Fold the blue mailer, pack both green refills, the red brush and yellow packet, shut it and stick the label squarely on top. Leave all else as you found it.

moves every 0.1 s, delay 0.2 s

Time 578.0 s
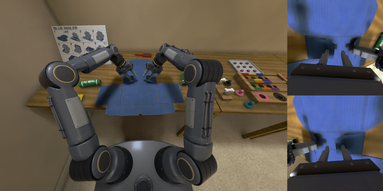C553 R506627387451587498587549503040e551554313 L483627386548588501588452503040e428558312 E500553

R500503499 L501503499
hold
hold
R500502499
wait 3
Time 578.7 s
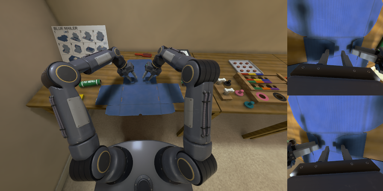C553 R505629387453588499588547503040e549555314 L483629386547588502588453503040e429559313 E500553

hold
R501499499 L500499498
R506482496500500499500 L495482496500500500500
R513464491 L488464490500500501500
R518463475500500497500 L485463474500500503500
R520478459500500495500 L485478458500500505500
R520488452500500494500 L483488451500500506500
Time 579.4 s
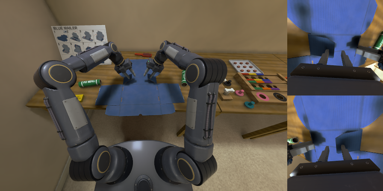C553 R509620384454589499589546503040e551552310 L480620383546589502589454503040e428556309 E500553

R522492451500500494500 L481492450500500506500
R525498453500500493500 L478498451499500507500
R528503456500500492500 L475503453499500508500
R532508458500500491500 L472508455499500509500
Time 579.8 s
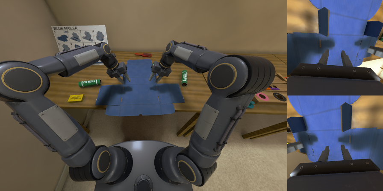C553 R518615364462593499592538503040e558539293 L472615362538593502593462503040e424544291 E500553

R533511459500499491500 L471511457499500509500
R534513458500499491500 L469512457499501509500
R534513458500500491500 L469512456499501509500
R533513460500500491500 L470513457500500509500
